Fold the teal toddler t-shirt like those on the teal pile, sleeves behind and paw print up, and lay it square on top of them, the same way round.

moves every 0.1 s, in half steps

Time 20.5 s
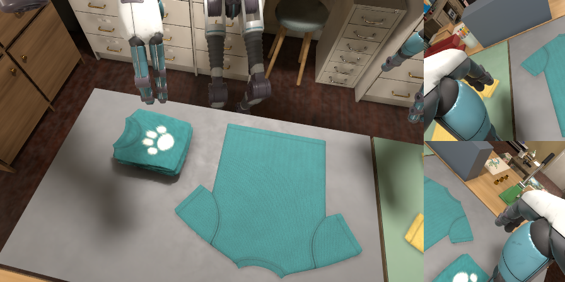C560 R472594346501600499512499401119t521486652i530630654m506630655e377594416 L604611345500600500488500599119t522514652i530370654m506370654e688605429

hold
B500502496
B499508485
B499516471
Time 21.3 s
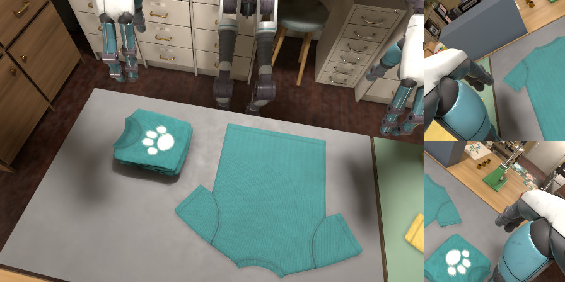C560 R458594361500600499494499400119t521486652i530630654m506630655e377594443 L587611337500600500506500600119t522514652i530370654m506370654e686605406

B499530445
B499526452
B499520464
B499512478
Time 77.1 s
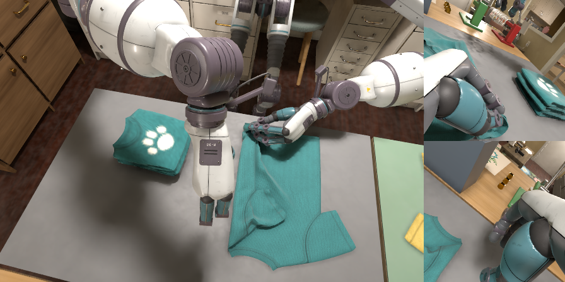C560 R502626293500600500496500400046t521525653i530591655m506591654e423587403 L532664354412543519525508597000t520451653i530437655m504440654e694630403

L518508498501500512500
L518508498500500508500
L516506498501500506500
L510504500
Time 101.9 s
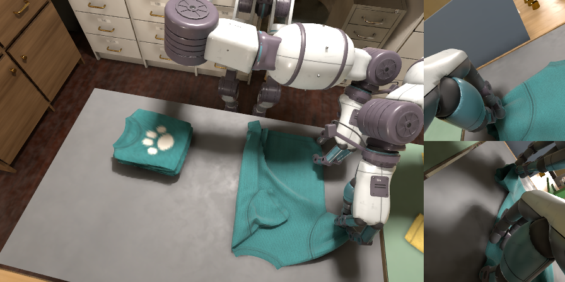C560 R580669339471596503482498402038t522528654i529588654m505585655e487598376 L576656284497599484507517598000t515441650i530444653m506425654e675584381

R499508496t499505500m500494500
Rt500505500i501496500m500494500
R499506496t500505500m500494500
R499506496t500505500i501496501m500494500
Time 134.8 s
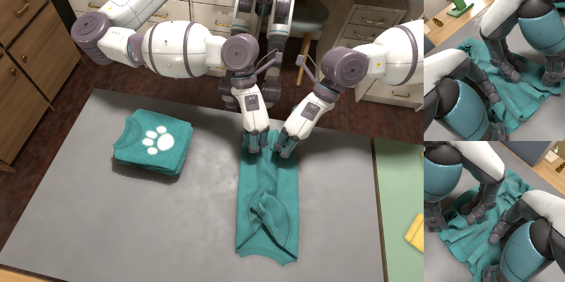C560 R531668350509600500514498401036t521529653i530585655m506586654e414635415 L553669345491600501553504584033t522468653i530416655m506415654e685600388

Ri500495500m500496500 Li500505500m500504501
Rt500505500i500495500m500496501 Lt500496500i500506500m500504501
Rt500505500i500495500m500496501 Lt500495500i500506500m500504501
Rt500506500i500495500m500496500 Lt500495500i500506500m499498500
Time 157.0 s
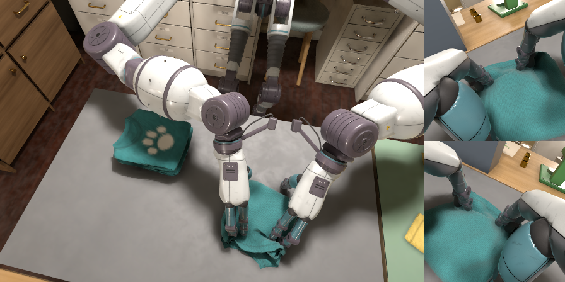C560 R519668300521597491485494401119t522486652i530630654m506630655e424637406 L544668295476597499528508596119t521513652i530371654m506369654e666604374

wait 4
R500496498t500506501i500496501m500498499 L500496500t500493501i500502500m499502500
R500484500t500510501i500492501m500495499 L500486500t500489502i500505501m500506500
R500468502t499512501i500490501m500492500 L500472502t500487501i500508501m500509500
R501456506t499507500i500490500m500490500 L501458506t500493500i500509500m500511500
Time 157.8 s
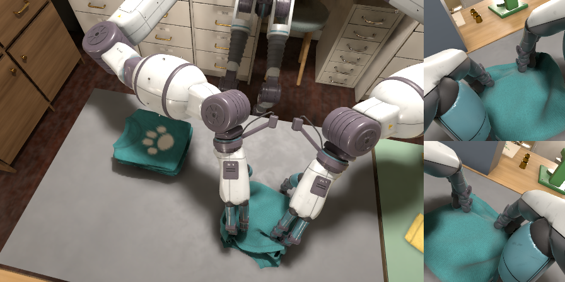C560 R519665300522597491485494401108t522496653i530621655m506625654e424635406 L544665295476597500528507596108t521503653i530376655m506375654e667603374

R503450512t500506500i500496500m500489500 L503450512t500496500i500510500m500511500e505472505
R505452519t500505500i500496500m500495500 L504450518t500497500i500504500m500505500
R506456525i500497500m500495500 L506456525i500504500m500505500
R507464529t500508500i500496500m500498500 L507464529t500494500m501500500
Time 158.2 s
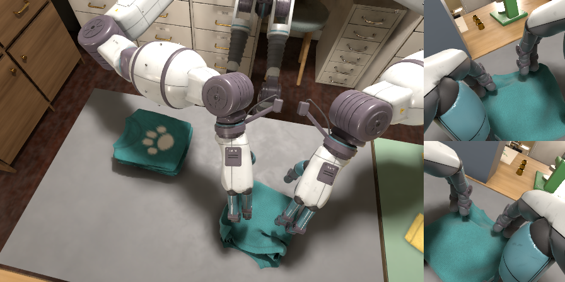C560 R520655304522597491485494401093t521502653i530615655m506616654e423630405 L545655299476597500528507596093t522498653i530385655m506384654e669598375

R507472529t501518501i500489501m500493500 L507472531t500499500i500501500m500501500
R505482530t500499500i500499500m500499500 L505482530i500501500m500501500
R503492520i500502500 L505490519
L501496506
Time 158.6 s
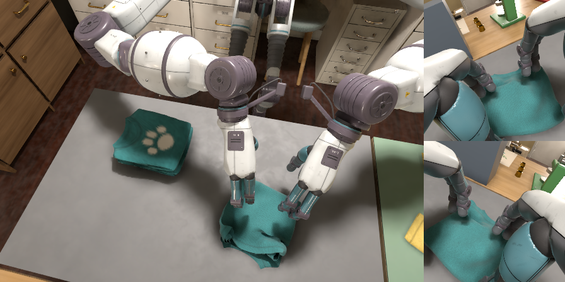C560 R521650310522597491485494401085t522507654i530611655m506613654e421628406 L546650304476597500527507596090t522496653i530387655m506386654e672597378

R502500500
hold
hold
R500500500
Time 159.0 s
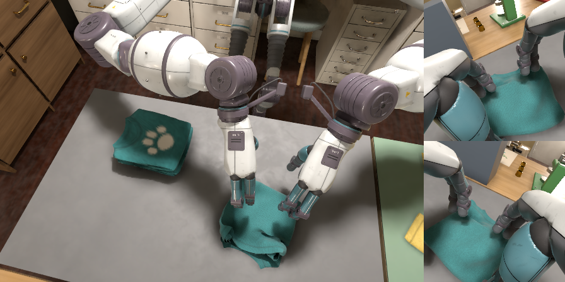C560 R521650310522597492485495401090t521503653i530613655m506613654e422628406 L546651304476597500528506596090t522497653i530387655m506386654e672597378

hold
R500500500
L500500500
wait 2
R500502502500502500500t500504500i500499499m500496500 L500502500498502499500t500497500i500504500m500504500
R503504503498504500500t500508500i500495499m500493500 L502504500498504499500t500493500i500507500m500507500
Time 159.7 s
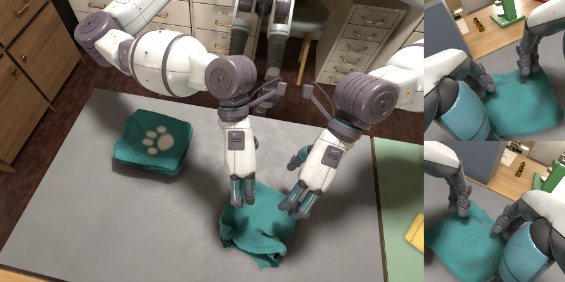C560 R521650310522597491485495401089t521504653i530612655m506613654e422628406 L546650304477597500528507596089t522496653i530388655m506387654e672597378

R503508503499506502500t500511500i500492500m500490500 L504508499498506499500t500490500i500510500m500510500
R503510503499506502500t500511500i500490500m500489500 L503508497498508499500t500489500i500510500m500511500
R505510505497508503500t500511500i500490500m500489500 L503510497498508499500t500489500i500511500m500511500
R503510505497508503500t500510500i500489500m500489500 L503512497498510499500t500490500i500511500m500511500e507498504
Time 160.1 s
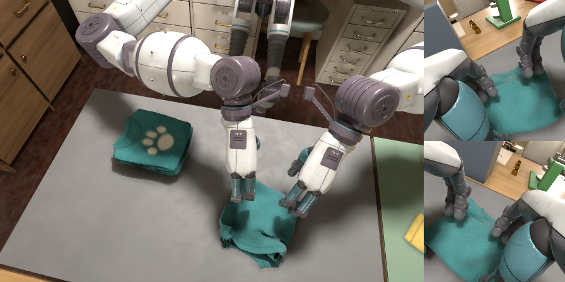C560 R522652311520597489481493402067t521515653i530603655m506601654e422629405 L547652304478597499532508594067t522486653i530399655m506398654e673598378

R503510505497508503500t500509500i500489500m500489500 L506512499496510499500t500491500i500511500m500511500
R503510505497508503500t500509500i500489500m500489500 L506512499496510499500t499491500i500511500m500511500
R505512505497508503500t500508500i500495500m500495500 L505510497496510499500t499491500i500505500m500505500
R505514505499510502500t500502500i500495500m500496500 L505512497496510499500t500498500i500504500m500504500
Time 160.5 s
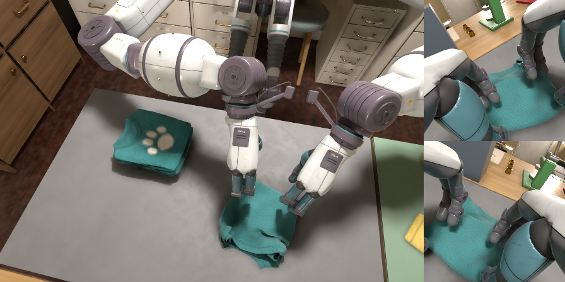C560 R523654312517597485475490404040t522528653i530589654m506587654e423631405 L548655303479598498540510591040t521473653i530413655m506413654e674598379

R503514505499510504500t500502500i500496500 L505512497496512499500t500497500
R506512507497508505500i500498500 L505514497496512499500i500503500
R506510507497508503500t501510498i500494499m500496499 L505512497496510499500t501491498i500506499m500503499
R506510507497508503500t500502500i500499500m500500501 L506512499498510499500t500499500i501500500m500501500
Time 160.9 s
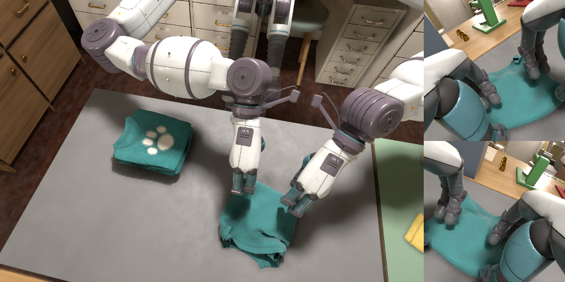C560 R523657313514597483469488406036t522529653i530586654m506585654e425632404 L549657303480598497547513587035t521470653i530416655m506414654e675600380

R503510505497510503500t500504500i500497500m500499500 L506510499498510499500i500498500
R503512503497508503500t499496501i500502501m500502501 L504510499496510499500
R503510503499508502500 L503510497496510499500t500501500m500499500
R503510503499506502500i500502500m500501500 L503510497498508499500
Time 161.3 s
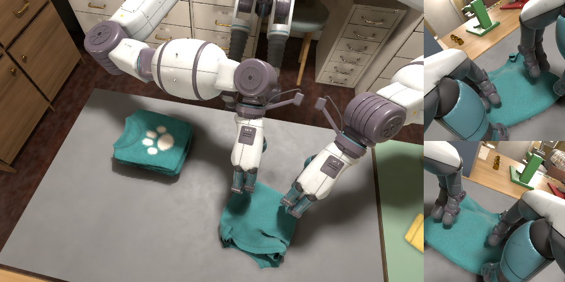C560 R524659314511597480463485408033t521532653i530584655m506585655e427633403 L550660302481598496554515583034t521469653i530415654m506415654e676601381

R505508503499506502500t500499500 L503508497498506499500
R503508503499506502500 L502506500498506500500
L502504500
hold
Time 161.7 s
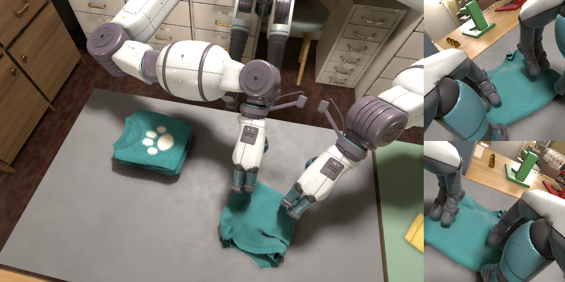C560 R525660314509597478460484410034t521531653i530585655m506585655e429634402 L551661302481598495558515580034t521469653i530415654m506414654e676601381

hold
R500500500
L500502500
R500506500 L500506500
R500512500 L500512498
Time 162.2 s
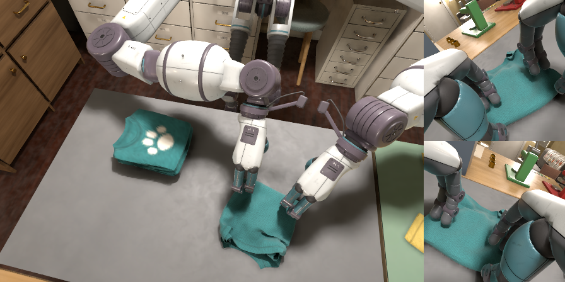C560 R525661314509597478460484410034t521531653i530585655m506585655e429634402 L551661302481598495558515580034t521469653i530415654m506414654e676602381

R500516500 L500516498
R500518500 L498518499e495500497
R500518500500498500500 L498518499
R498518499 L499518496
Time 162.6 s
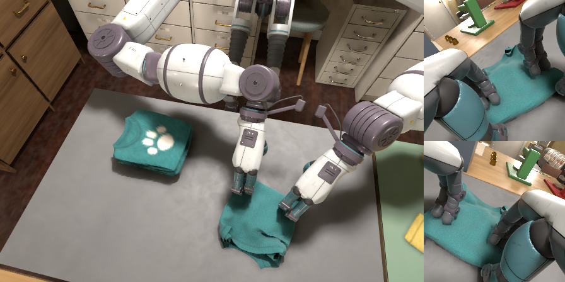C560 R525664314509597478460484410034t521531653i530585655m506585655e429635403 L550665301481598495558515580034t521469653i530415654m506415654e676602380

R498518499 L500518498
R500514498 L500514498
R502508500 L500508498
hold
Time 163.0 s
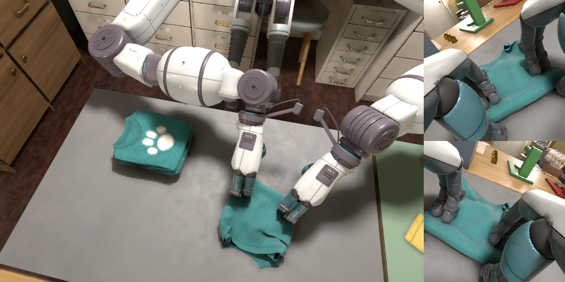C560 R525667314509597478461484410034t521531653i530585655m506585654e428637403 L550668301480598495558515580034t521469653i530415654m506415654e675604380

hold
Rm500501500 Lm500500501
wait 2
L500504500
R500504498
R500506498 L498506500m499499500
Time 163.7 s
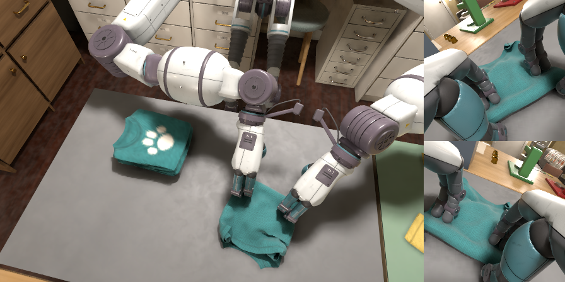C560 R525667314509597478461483410034t521531653i530585655m506585654e428637403 L550668301480598495558516580034t521469653i530415654m506416654e675604380

L498506499i501500500
R500506500 L500508498
R500506498m500501501 Lm500498501
R500508498
L500508498
Li500499500
Li499499501m500498502
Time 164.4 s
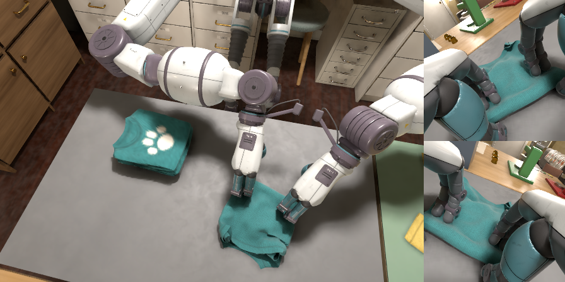C560 R525667314509597478461483410034t521531653i530585655m506585654e428637403 L550668301480598495558516580034t522469653i530415654m506415654e675604380

L500510498m500497502
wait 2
Rt500501500i500498500m500499500 Lt500499501i500504500m500501501
Rt500504500i500495500m500495500 Lt500496500i500507499m500505500
L500508498t500495500i500508499m500505500
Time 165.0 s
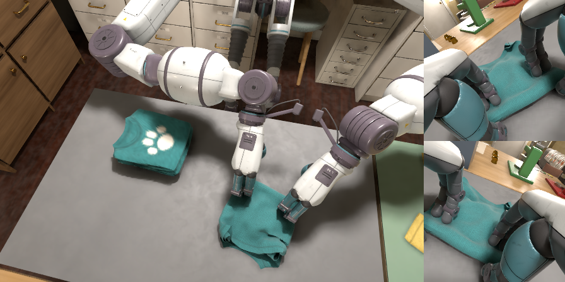C560 R525667314509597478461483410032t522532653i530583655m506584654e428637403 L550668301480598494558516580031t522468654i530418655m506417655e675604380

Rt500504500i500495500 Lt500494500i500507500m500505500
R501508498t500504500i500495500m500501500 Li500505500m500499500
R502508500i500495500m500501500 Lt500496500i500505500m500499500
Rt500504500i500494500 Lt500495500i500507500
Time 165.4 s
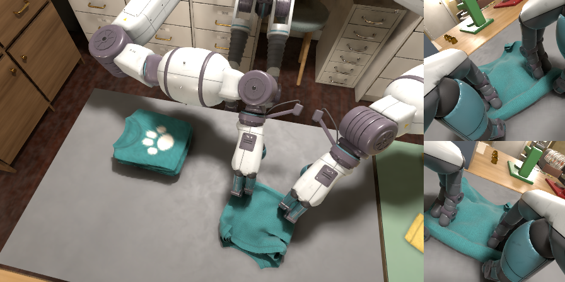C560 R525668314509597478461483410023t522537653i530578655m506583654e428637403 L550668301480598494558516580021t522462654i530425655m506418654e675604380

R500508500502500500500t500504500i500494500m500501501 Lt500495500
Rt500504500i500494500 L500508500t500495500i500507500
Rt500504500i500493500 Lt500495500i500509499
Rt499504500i500492499 L500510500t499494500i500510499
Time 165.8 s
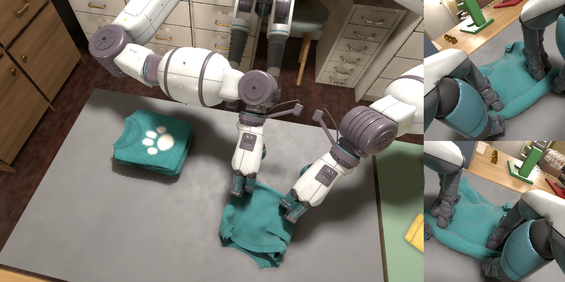C560 R525668314509597478461483410017t522541653i530572656m506583654e429637403 L550668301480598494557516580013t522457654i530430656m506419654e675604380

Rt499505500i500491499 Lt499494499i500505498
Rt500505500i500491499 Lt499493499
Rt500506500i500497499 Lt500491497i500511497m500501500
Rt500507499i500498498 L500508500t502480493i499520494m500505499
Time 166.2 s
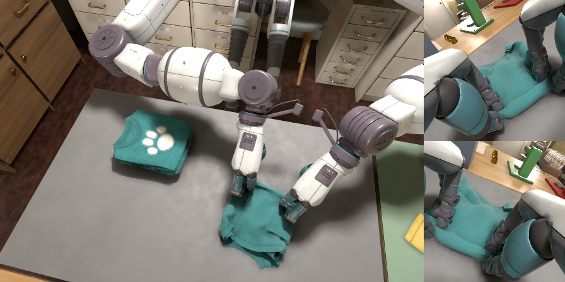C560 R525667314509597478461483410013t521542655i530567656m506583654e429637403 L550668301480598494557516580008t522453653i530431656m506419654e675604380

Rt501511496i499489496m500497499 Lt503469487i498528489m500509497
Rt502524491i499480492m500492498 L502510500t504467485i498529487m500510497
Rt504533486i498472489m500488497 L502510500t504466485
Rt504534485i498471487m500490497
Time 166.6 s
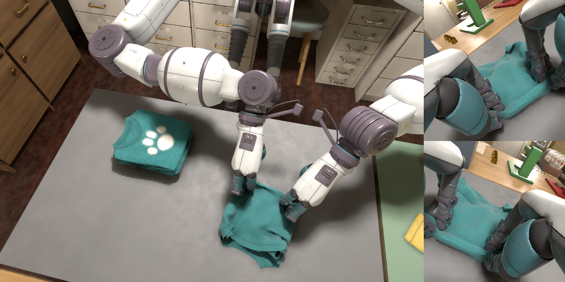C560 R524668314509597478460483410004t521547653i531566656m506576652e428637403 L550668301480598495558516580003t522452653i531433656m505424653e675604380

Li497529487m501506498
Rm500495498
hold
Rt506532486 Lm500506498
hold
hold
Rt506532486 Lt504467485
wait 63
R500504498 L502504500
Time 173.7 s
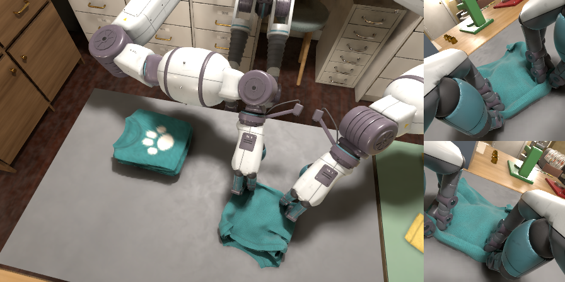C560 R525668314509597478460483410002t520549652i532566656m506575652e429637403 L550668301480598495558516580003t522451653i531433656m506425653e675604380

R501500498 L501498498
R501494498 L500492498
R500490498 L500488498
R500486498 L500484498
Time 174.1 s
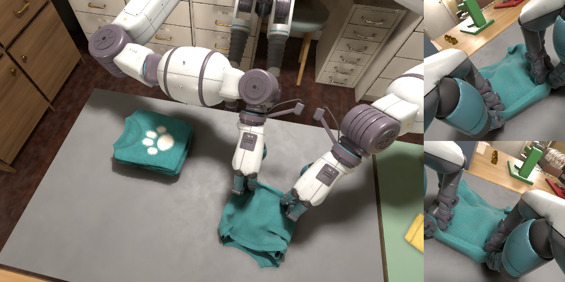C560 R525666313509597479460484410000t519549652i532566656m506574652e429636403 L550666301480598495558516580002t522451653i531433656m506426652e675604380

R500482498 L501482496
R499478496 L499480496
R497476497 L499478496
R497476497499500502500 L499474494498500500500
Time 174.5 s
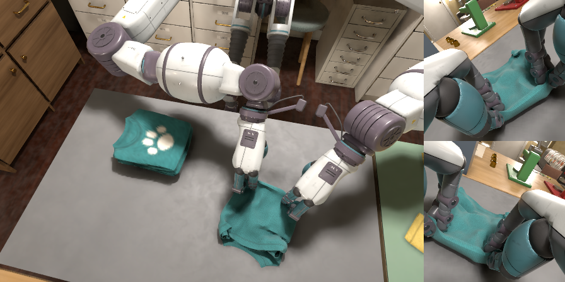C560 R524661313509597479461484410000t519550652i532566656m506574652e429634402 L549661300480598495557515580002t522451653i531432656m506426652e675602380

R495474495497500503500 L499472494
R496472493 L496472493496500501500
R494470493496500501500 L496472493
R496470493 L496472493496500501500
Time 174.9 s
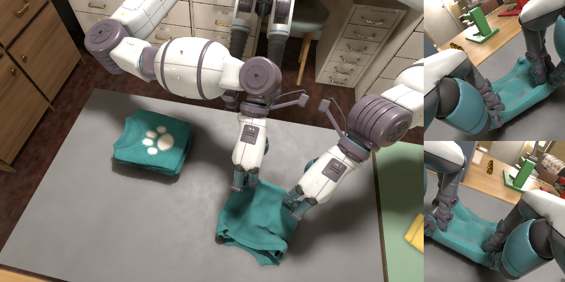C560 R523655311508597476461481410000t519550652i532566656m506574652e429631401 L549655298480598493557518580002t522451653i531432656m506426652e675601380

R494472493498500500500 L496472493e498484499
R496472491499500502500 L496472491499500502500
R494470491497500503500 L495470489499500502500
R495470489 L495470489498500500500t504467485
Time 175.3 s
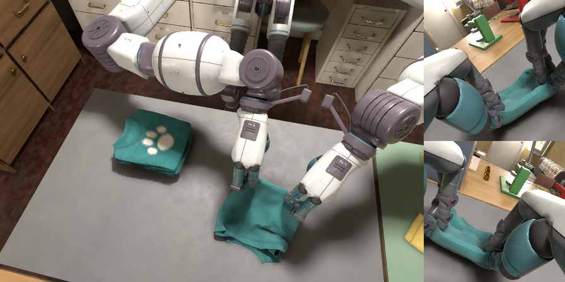C560 R522649309506596474461479411000t519550652i532566656m506574652e429627400 L548649296478597491557520580002t522451653i531432656m506426652e674598379

R493470489498500500500 L495470489496500501500
R493470489498500500500 L493470489
R493470489 L495472489
R496482493498500500500 L496480493498502500500
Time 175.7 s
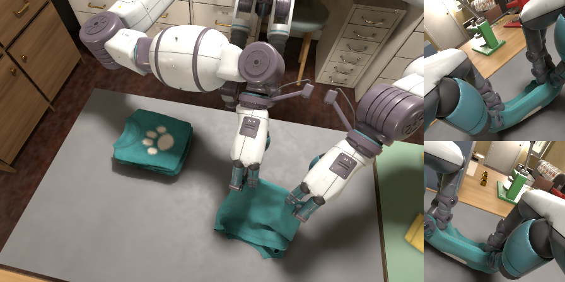C560 R521643307506596473461478411000t519550652i532566656m506574652e429624399 L546643294478597490557521579002t522451653i531432656m506426652e673596378

R497494497
hold
hold
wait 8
R497484495499500502500 L500486492499498502500
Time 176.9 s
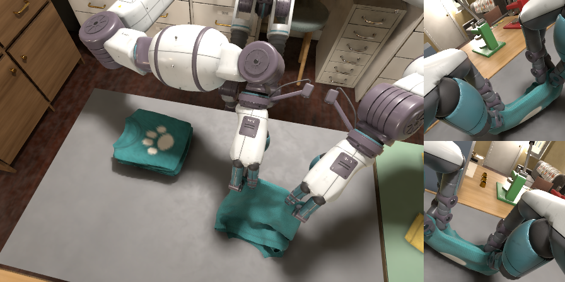C560 R521643307506596473461477411000t519550652i532566656m506574652e429623399 L546643294478597489558522579002t522451653i531432656m506426652e673596378

R495470489497498503500 L499470486497498503500e498488499
R495464487 L496466484497498503500e495484497
R493470487498498500500 L495470487e493486496
R491472488 L495472489498500500500
